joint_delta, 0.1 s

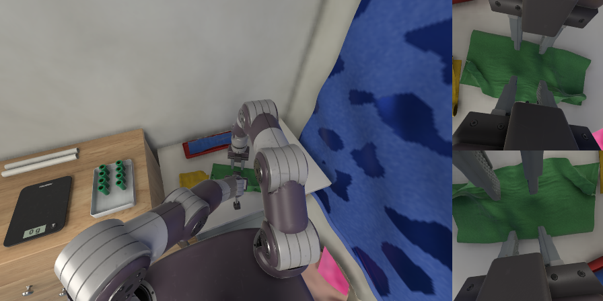R joints 10 50 29 72 3 36 -165, 477 -257 42, -11 5 -99, 46 89 -1, 37. L joints -57 32 82 27 -63 17 86, 400 -220 52, 50 -28 -82, -48 -88 1, 37. Torso joints 737. Base. Head -20 52. Camera 13 -28 829, 58 -21 -79, -34 -94 0

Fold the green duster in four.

R501506502497501495499500 L501518496487497498503500 B500500500
